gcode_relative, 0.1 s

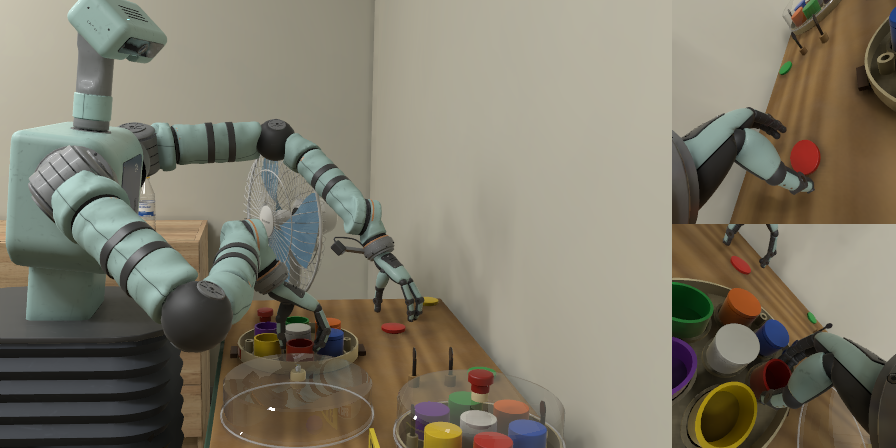R 404 -139 897, -1 0 -100, 100 -9 -1, 42, tips 13 10 105, 18 64 105, 3 64 105. L 597 44 895, 0 0 -100, -70 71 0, 70, tips 13 2 105, 18 -80 105, 3 -80 105. Base. Camera 348 -1365 1330, 9 98 -18, 100 -9 2

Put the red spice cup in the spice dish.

T1 G91 G1 X0.0 Y-0.2 Z-0.5 A0.0 B0.0 C0.0 S26.5
T1 M100 (thumb) 0.2 3.9 -1.9
T1 M100 (index) -0.6 -2.1 -1.0
T2 G91 G1 X0.0 Y0.0 Z0.0 A0.0 B0.0 C0.0 S70.6
